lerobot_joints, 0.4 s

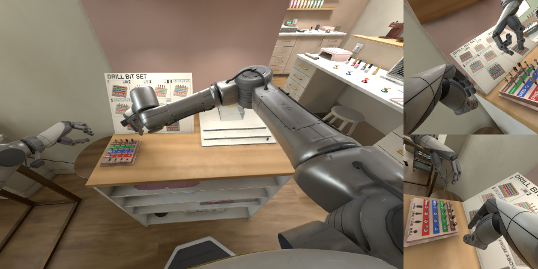R joints 89 27 -87 101 49 -56 70, 637 156 89, 6 4 -100, 78 63 7, 7, tips 16 34 134, 17 67 135, 7 47 80, -11 43 71. L joints 13 56 -3 109 81 -40 -19, 670 381 76, 47 -33 -82, -67 47 -57, 15, tips 16 -35 134, 24 -66 136, 6 -66 135, -11 -67 131. Torso joints 635. Base. Head -14 45. Camera 135 -17 516, 68 -17 -71, -24 -97 0
{"right_j1.pos": 88.6, "right_j2.pos": 27.0, "right_j3.pos": -86.6, "right_j4.pos": 101.4, "right_j5.pos": 49.1, "right_j6.pos": -55.6, "right_j7.pos": 69.8, "right_grip.pos": 7, "right_thumb_x.pos": 15.8, "right_thumb_y.pos": 34.1, "right_thumb_z.pos": 134.4, "right_index_x.pos": 16.9, "right_index_y.pos": 67.2, "right_index_z.pos": 135.3, "right_middle_x.pos": 6.9, "right_middle_y.pos": 47.0, "right_middle_z.pos": 80.3, "right_ring_x.pos": -10.6, "right_ring_y.pos": 43.4, "right_ring_z.pos": 71.0, "left_j1.pos": 13.4, "left_j2.pos": 56.2, "left_j3.pos": -2.7, "left_j4.pos": 108.9, "left_j5.pos": 80.7, "left_j6.pos": -40.1, "left_j7.pos": -19.1, "left_grip.pos": 14, "left_thumb_x.pos": 16.0, "left_thumb_y.pos": -35.2, "left_thumb_z.pos": 134.1, "left_index_x.pos": 24.4, "left_index_y.pos": -65.8, "left_index_z.pos": 135.6, "left_middle_x.pos": 6.4, "left_middle_y.pos": -66.1, "left_middle_z.pos": 135.4, "left_ring_x.pos": -11.1, "left_ring_y.pos": -66.9, "left_ring_z.pos": 131.3, "t1.pos": 635.1, "forward.pos": 0.0, "left.pos": 0.0, "turn_left.pos": 0.0, "pan.pos": -14.0, "tilt.pos": 45.0}

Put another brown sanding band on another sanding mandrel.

{"right_j1.pos": 85.5, "right_j2.pos": 42.4, "right_j3.pos": -87.9, "right_j4.pos": 114.4, "right_j5.pos": 50.8, "right_j6.pos": -49.5, "right_j7.pos": 60.9, "right_grip.pos": 7, "right_thumb_x.pos": 15.8, "right_thumb_y.pos": 34.2, "right_thumb_z.pos": 133.6, "right_index_x.pos": 16.8, "right_index_y.pos": 67.6, "right_index_z.pos": 135.4, "right_middle_x.pos": 6.8, "right_middle_y.pos": 47.5, "right_middle_z.pos": 79.6, "right_ring_x.pos": -10.6, "right_ring_y.pos": 43.4, "right_ring_z.pos": 70.8, "left_j1.pos": 13.2, "left_j2.pos": 55.9, "left_j3.pos": -2.8, "left_j4.pos": 108.6, "left_j5.pos": 80.9, "left_j6.pos": -39.9, "left_j7.pos": -19.9, "left_grip.pos": 14, "left_thumb_x.pos": 15.5, "left_thumb_y.pos": -34.6, "left_thumb_z.pos": 134.9, "left_index_x.pos": 24.4, "left_index_y.pos": -66.0, "left_index_z.pos": 135.6, "left_middle_x.pos": 6.3, "left_middle_y.pos": -66.1, "left_middle_z.pos": 135.9, "left_ring_x.pos": -11.2, "left_ring_y.pos": -67.7, "left_ring_z.pos": 131.4, "t1.pos": 639.7, "forward.pos": 0.0, "left.pos": 0.0, "turn_left.pos": 0.0, "pan.pos": -13.9, "tilt.pos": 44.9}
